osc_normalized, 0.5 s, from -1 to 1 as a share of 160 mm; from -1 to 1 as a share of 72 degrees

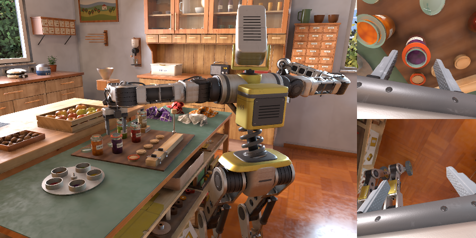R 295 -360 228, 0 0 -100, 0 -100 0, 110. L 317 553 121, 0 0 -100, 26 -97 0, 70. Base. Camera -998 619 555, 92 -27 -28, -28 -96 1

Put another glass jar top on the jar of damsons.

[0.000, 0.000, 0.000, 0.000, 0.000, 0.000, -1.00, 0.449, 0.068, -0.144, 0.002, -0.001, 0.095, -0.33, 0.000, 0.000, 0.000]
